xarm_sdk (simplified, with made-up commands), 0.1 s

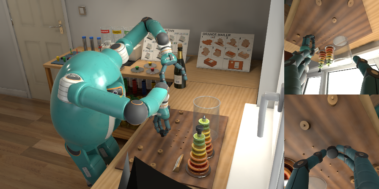R 368 5 69, -1 0 -100, -81 59 1, 24, tips 0 -21 146, 12 20 147, -12 21 147. L 382 194 273, 39 -41 -82, 73 68 0, 112, tips 0 65 146, 12 -64 147, -12 -63 147. Base. Camera 743 -1146 880, -34 83 -44, 93 35 -6
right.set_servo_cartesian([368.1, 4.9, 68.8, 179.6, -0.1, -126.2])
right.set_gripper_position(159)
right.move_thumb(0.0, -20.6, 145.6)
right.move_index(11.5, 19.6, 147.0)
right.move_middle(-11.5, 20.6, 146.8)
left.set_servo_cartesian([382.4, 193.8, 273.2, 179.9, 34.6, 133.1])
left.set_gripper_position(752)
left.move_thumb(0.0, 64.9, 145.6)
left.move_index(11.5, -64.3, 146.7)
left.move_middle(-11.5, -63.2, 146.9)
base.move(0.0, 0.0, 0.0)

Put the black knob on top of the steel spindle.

right.set_servo_cartesian([394.8, -0.1, 109.9, 179.6, -0.1, -126.7])
right.set_gripper_position(59)
right.move_thumb(0.0, -16.8, 144.4)
right.move_index(11.5, 16.8, 146.3)
right.move_middle(-11.5, 17.8, 146.1)
left.set_servo_cartesian([382.7, 193.7, 273.1, 179.9, 34.6, 133.1])
left.set_gripper_position(753)
left.move_index(11.5, -64.4, 146.6)
left.move_middle(-11.5, -63.6, 146.8)
base.move(-0.1, 0.0, 0.0)
